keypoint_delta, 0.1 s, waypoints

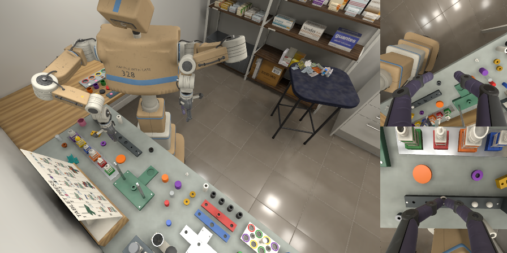R -411 960 617, -1 100 1, -77 -1 64, 0, tips 0 -8 146, 0 8 147. L 8 780 658, 0 100 0, 38 0 -93, 37, tips 0 27 146, 0 -27 147. Base. Camera 1081, 3 80 60, 100 -4 0

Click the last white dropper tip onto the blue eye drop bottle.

R464491494505500495498500501t500504498i500494497 L500500500499499504503499496t500499500i500500500 B500500501
